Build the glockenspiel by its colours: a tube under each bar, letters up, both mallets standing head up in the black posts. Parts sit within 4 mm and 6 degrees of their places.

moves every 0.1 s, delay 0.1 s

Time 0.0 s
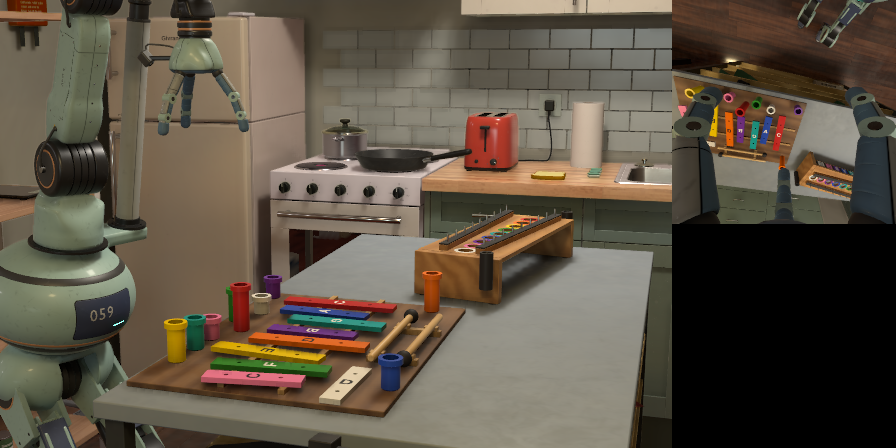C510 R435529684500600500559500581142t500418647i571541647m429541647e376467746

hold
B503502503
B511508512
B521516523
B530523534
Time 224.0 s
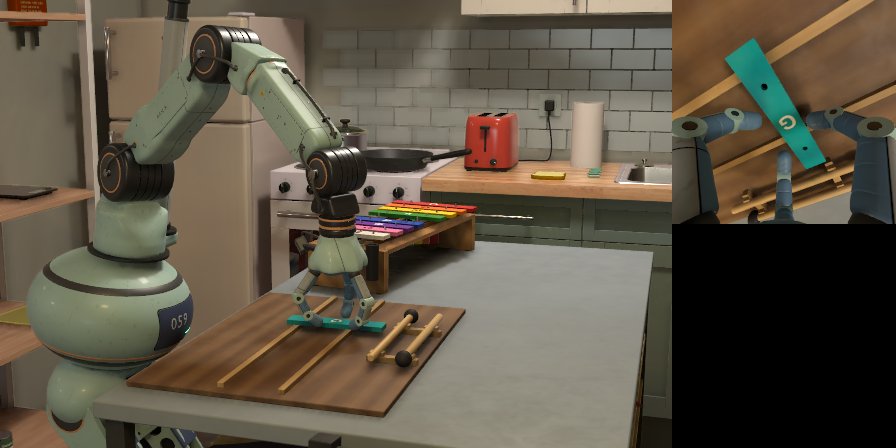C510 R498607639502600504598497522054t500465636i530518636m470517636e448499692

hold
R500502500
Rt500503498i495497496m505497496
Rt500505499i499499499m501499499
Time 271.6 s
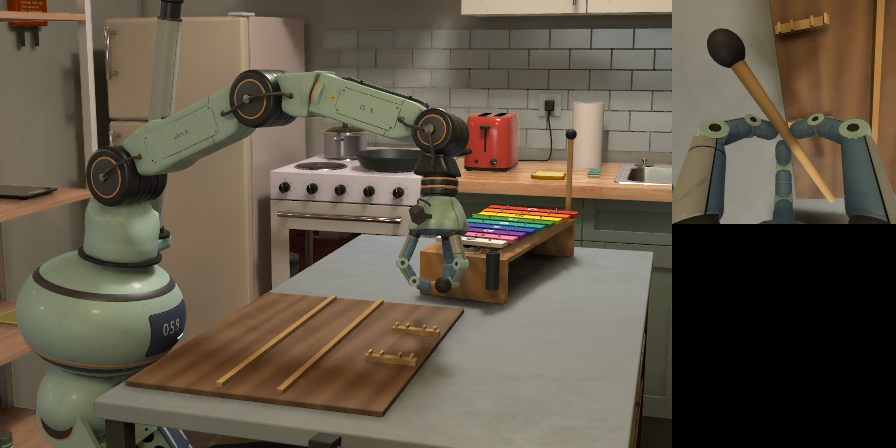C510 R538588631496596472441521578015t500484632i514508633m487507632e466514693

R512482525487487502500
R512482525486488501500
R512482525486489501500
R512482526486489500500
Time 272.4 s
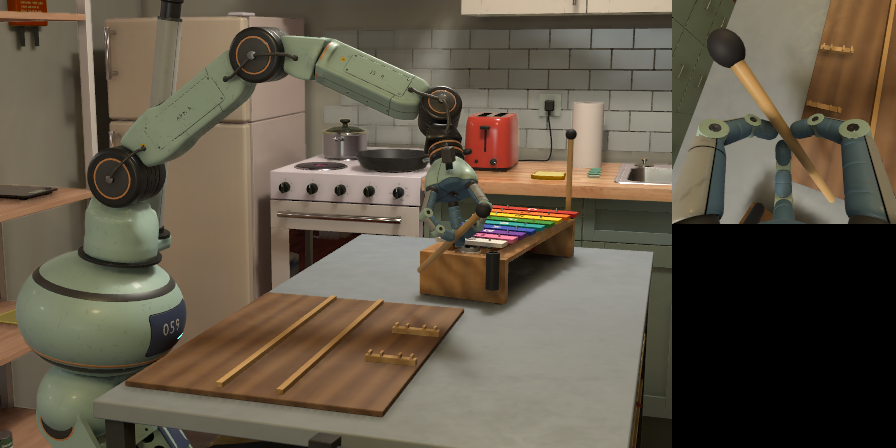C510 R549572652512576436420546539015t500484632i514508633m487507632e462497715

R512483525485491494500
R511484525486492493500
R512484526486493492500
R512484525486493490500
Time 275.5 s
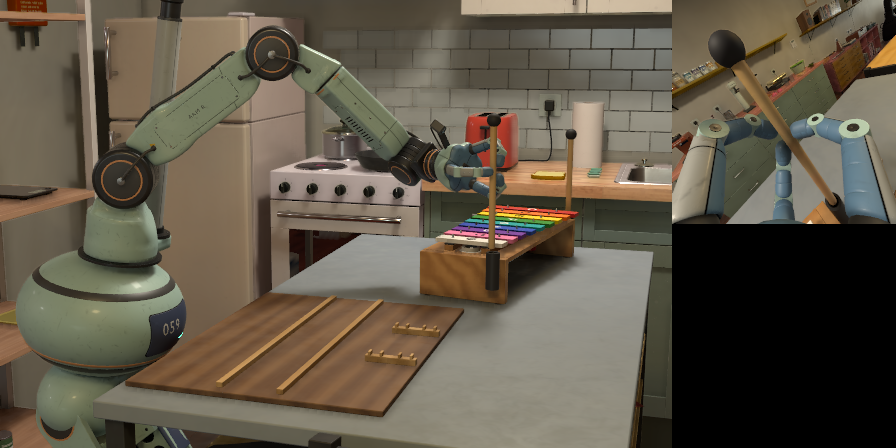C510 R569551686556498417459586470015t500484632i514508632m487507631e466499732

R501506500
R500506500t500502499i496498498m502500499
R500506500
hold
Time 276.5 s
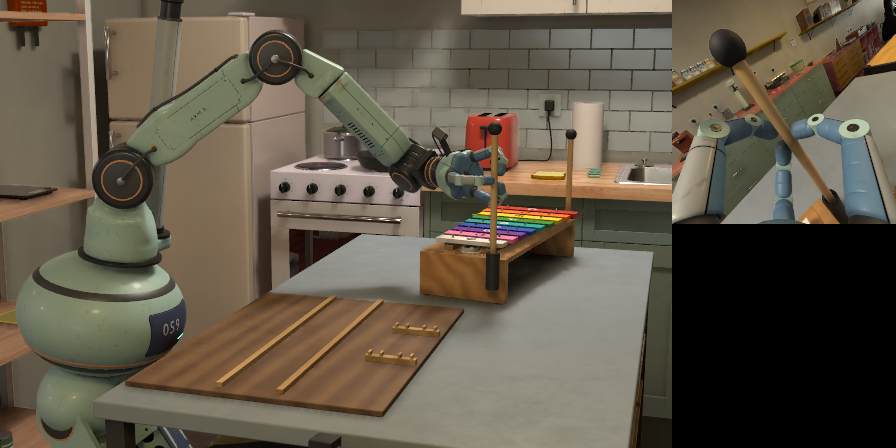C510 R569555686556498417459586470015t500485632i514508633m487507631e468501732

R500515500
R500517500
R500519499
R501519499
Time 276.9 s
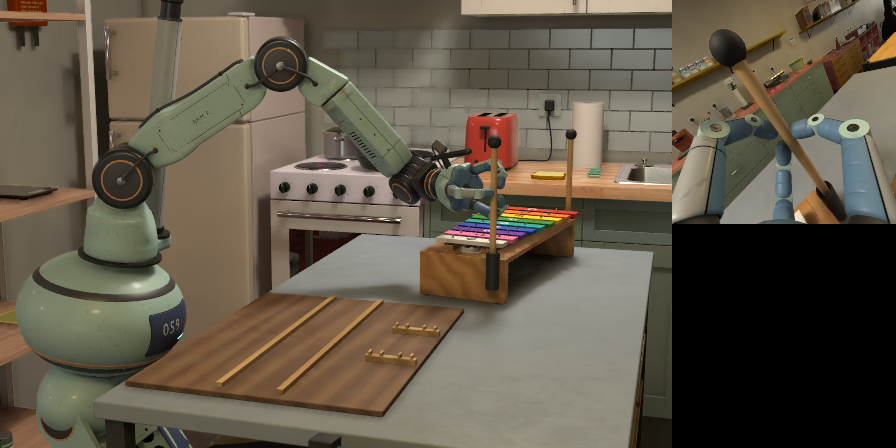C510 R569562685556498417459586470015t500485632i514508633m487507631e471505733

R501515500
R500511500
R499506500
hold
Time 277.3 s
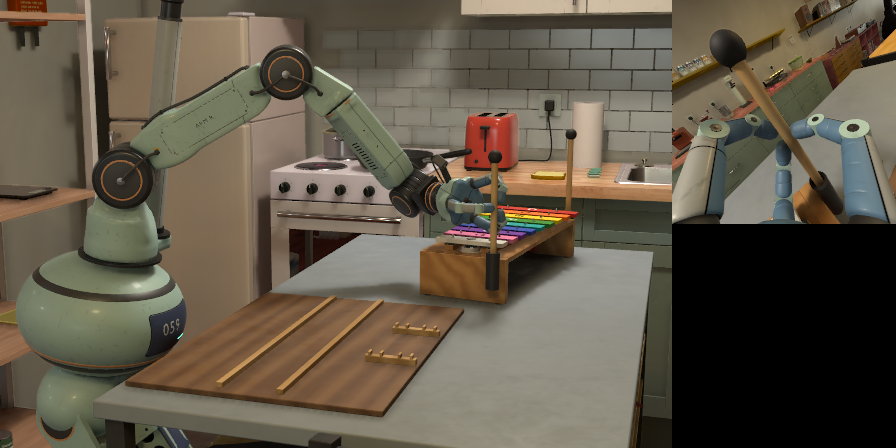C510 R569567685556498417459586470015t500485632i514508633m487507631e473508733

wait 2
Rt500501500i498498499m501501500
Rt500500501i499500500m501500500
Rt500498500i502501500m498501500
Rt500495500i504502500m496502500
Rt500493500i505503499m494504500
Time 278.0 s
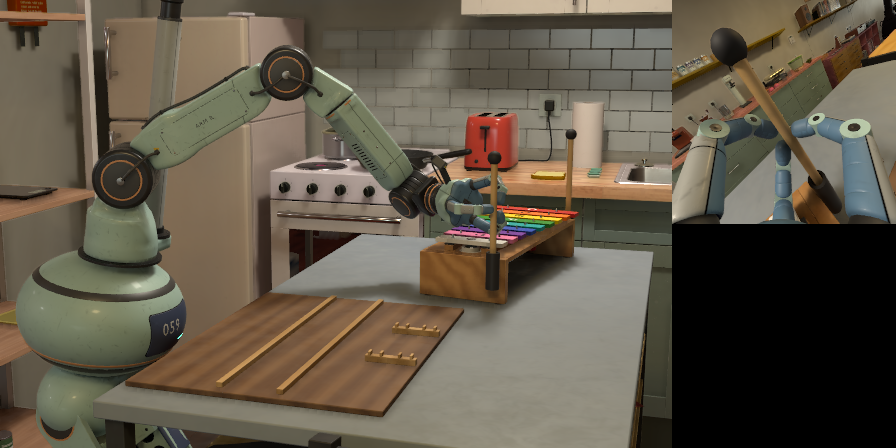C510 R569567685556498417459586470019t500483632i516509633m485507631e473508733

Rt500494500m494504501
Rm497503501
hold
R498500504
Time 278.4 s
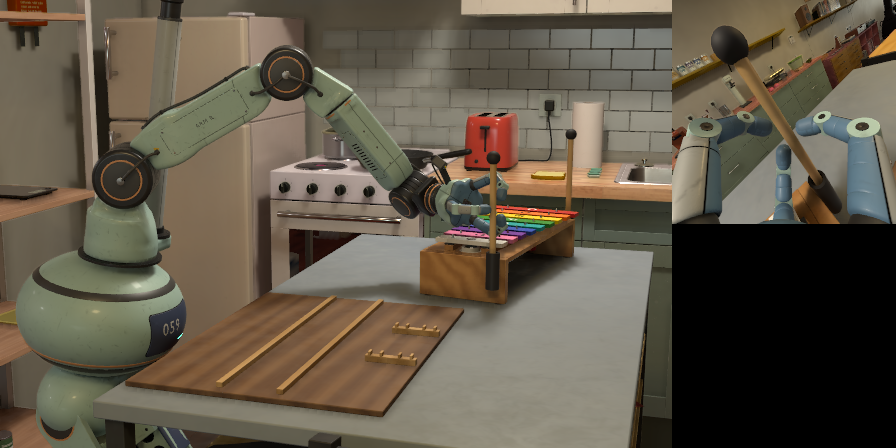C510 R569567685556498417459586470030t500477632i520511632m481511632e473508733

R493500512
R488500519t500497500i502501500m497502500
R485499523
R483496524t500494500i505503500m495503500
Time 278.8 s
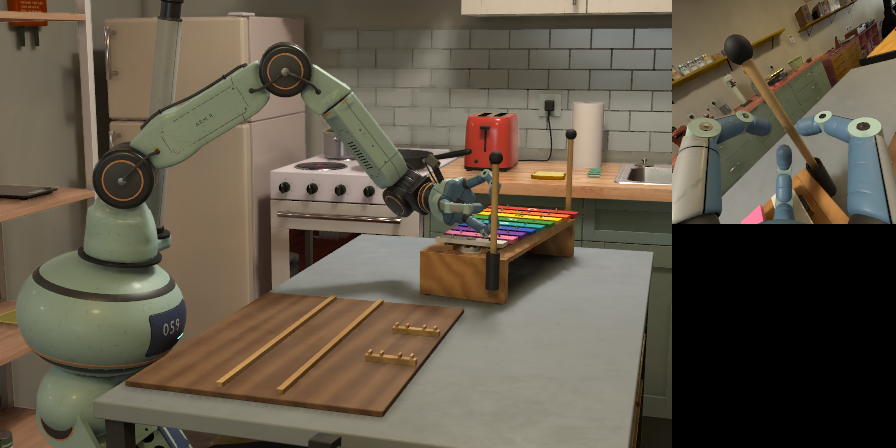C510 R563567694556498417459586470034t500475632i522512632m478513632e471505736

R484493524
R484490523t500494500i506503500m494503500
R485487522
R485485522t500495503i505503504m494503504
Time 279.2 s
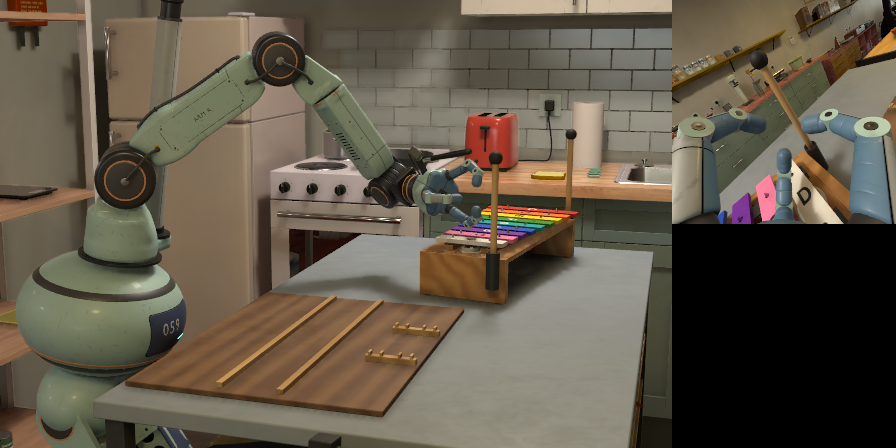C510 R557563703556498417459586470046t500469632i527515632m474515632e467500741

R486484521
R487484520t500496506i505503507m495503507
R489486517t500497504
R493491511t500498503
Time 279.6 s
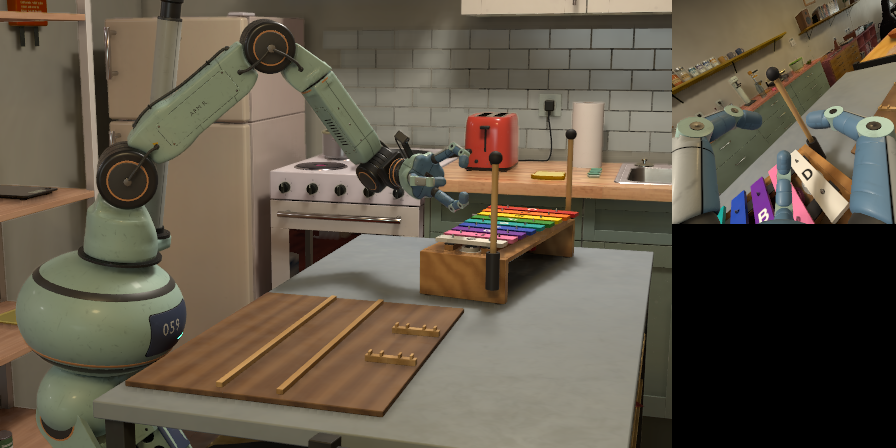C510 R552556711556498417459586470058t500464638i532518639m468519639e461494744

R497496505
hold
hold
hold
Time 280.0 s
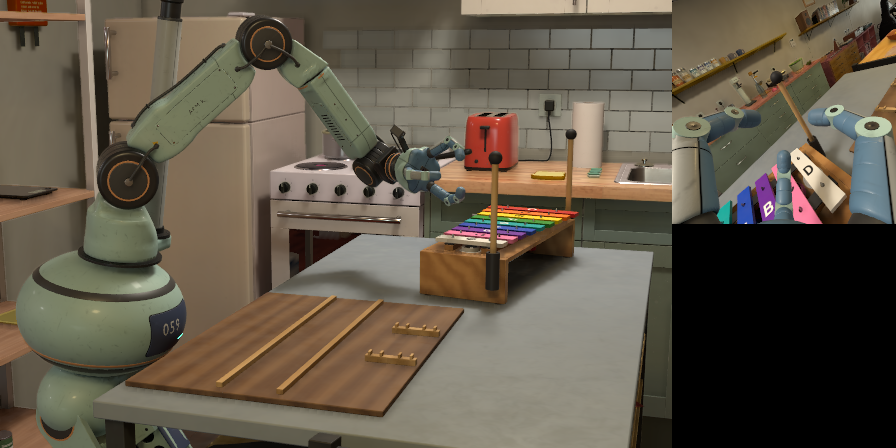C510 R551555713556498417459586470059t500463638i533519640m467519640e461494745

hold
hold
hold
hold
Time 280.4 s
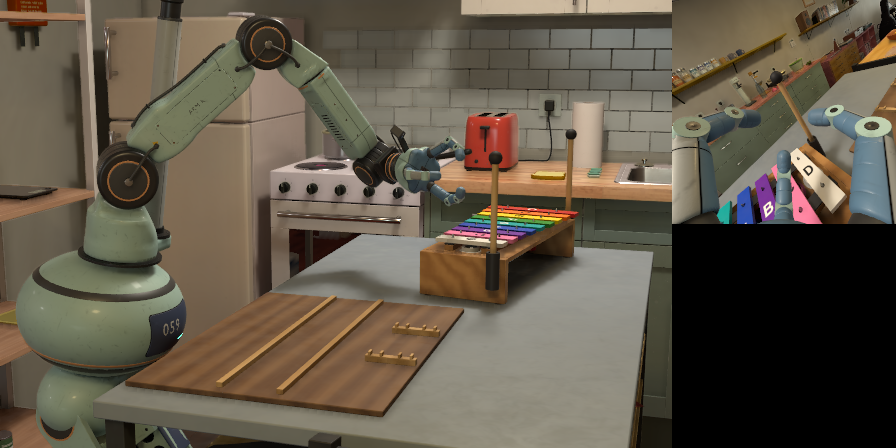C510 R551555713556498417459586470059t500463638i533519640m467519640e461494745

hold
hold
hold
hold
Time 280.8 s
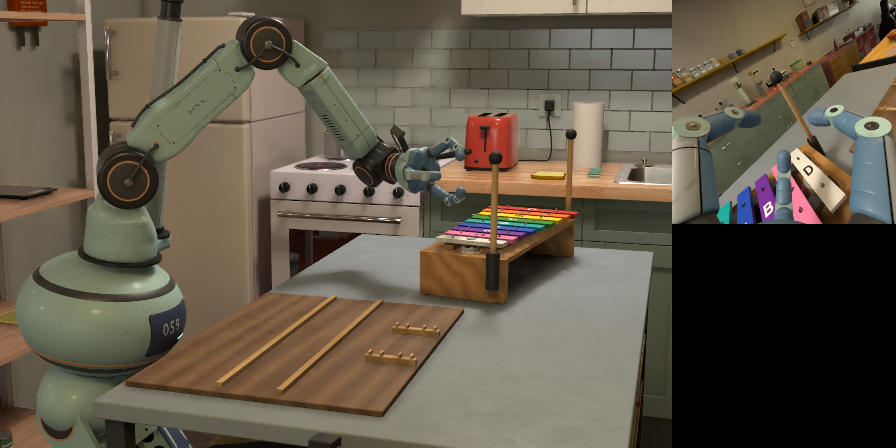C510 R551555713556498417459586470059t500463638i533519640m467519640e461494745

done
